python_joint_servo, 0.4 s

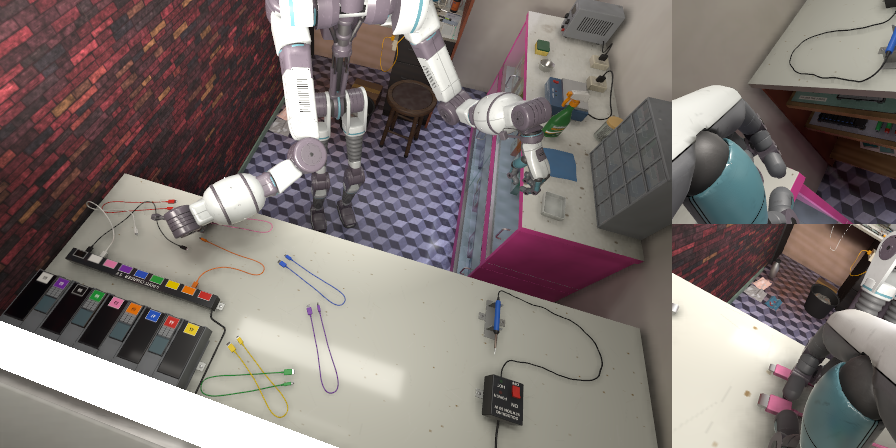R joints 59 -3 79 79 -82 -113 134, 429 -612 1, -5 -10 -99, -87 49 0, 2, tips 24 42 133, 27 75 134, 9 55 83. L joints 24 31 10 113 20 -97 18, 620 483 201, 0 1 -100, -94 -34 -1, 2, tips 24 -42 133, 27 -75 135, 9 -54 93. Torso joints 568. Base. Camera 1141 -333 1102, -48 15 -86, 23 97 5
right.servo_j([1.031, -0.058, 1.372, 1.376, -1.430, -1.964, 2.330])
right.gripper.move(0.002)
right.move_thumb(0.024, 0.042, 0.133)
right.move_index(0.027, 0.075, 0.134)
right.move_middle(0.009, 0.055, 0.083)
left.servo_j([0.413, 0.548, 0.183, 1.971, 0.358, -1.690, 0.313])
left.gripper.move(0.002)
left.move_thumb(0.024, -0.042, 0.133)
left.move_index(0.027, -0.075, 0.135)
left.move_middle(0.009, -0.054, 0.093)
torso.move(0.568)
base.move(0.000, 0.000, 0.000)

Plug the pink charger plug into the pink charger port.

right.servo_j([1.031, -0.059, 1.373, 1.381, -1.421, -1.956, 2.324])
right.gripper.move(0.000)
right.move_thumb(0.024, 0.044, 0.132)
right.move_index(0.027, 0.072, 0.134)
right.move_middle(0.009, 0.054, 0.087)
left.servo_j([0.415, 0.548, 0.181, 1.972, 0.357, -1.691, 0.314])
left.gripper.move(0.003)
left.move_index(0.026, -0.075, 0.135)
